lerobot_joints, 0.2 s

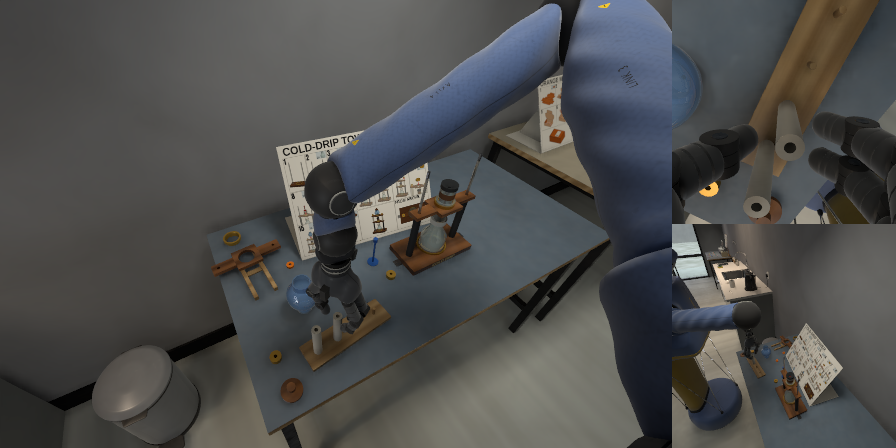R joints 107 25 -123 133 -61 -5 -36, 515 -87 119, 0 -1 -100, -67 -74 1, 40, tips 0 -31 177, 15 31 178, -15 31 178. Torso joints 672. Base. Head -10 43. Camera 138 -19 773, 72 -13 -69, -18 -98 0
{"j1.pos": 106.9, "j2.pos": 25.4, "j3.pos": -123.1, "j4.pos": 132.7, "j5.pos": -61.4, "j6.pos": -5.1, "j7.pos": -36.2, "grip.pos": 26, "thumb_x.pos": 0.0, "thumb_y.pos": -31.5, "thumb_z.pos": 176.5, "index_x.pos": 15.2, "index_y.pos": 30.6, "index_z.pos": 177.9, "middle_x.pos": -15.2, "middle_y.pos": 30.8, "middle_z.pos": 178.0, "t1.pos": 672.4, "forward.pos": 0.0, "left.pos": 0.0, "turn_left.pos": 0.0, "pan.pos": -10.2, "tilt.pos": 43.1}

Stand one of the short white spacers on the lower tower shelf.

{"j1.pos": 106.1, "j2.pos": 25.3, "j3.pos": -123.3, "j4.pos": 132.5, "j5.pos": -61.3, "j6.pos": -6.1, "j7.pos": -36.2, "grip.pos": 20, "thumb_x.pos": 0.0, "thumb_y.pos": -25.5, "thumb_z.pos": 175.5, "index_x.pos": 15.2, "index_y.pos": 25.6, "index_z.pos": 176.9, "middle_x.pos": -15.2, "middle_y.pos": 25.8, "middle_z.pos": 177.0, "t1.pos": 672.5, "forward.pos": 0.0, "left.pos": 0.0, "turn_left.pos": 0.0, "pan.pos": -10.2, "tilt.pos": 43.1}
